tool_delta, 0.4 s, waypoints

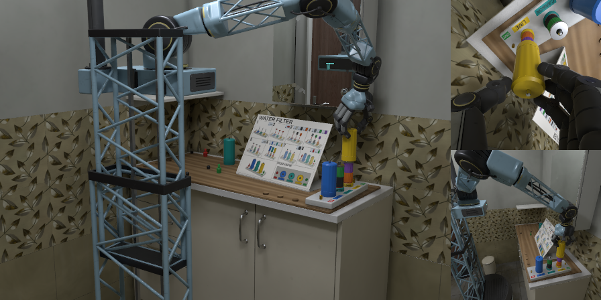R 500 362 2128, -10 95 31, -96 0 -28, 50, tips 0 -34 176, 30 27 177, 0 39 179, -30 26 177. Base. Camera 1493, 0 20 98, 100 0 0

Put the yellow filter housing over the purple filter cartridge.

R512500540500500500485t500515496i500495499m500481496r500497499 B500500500
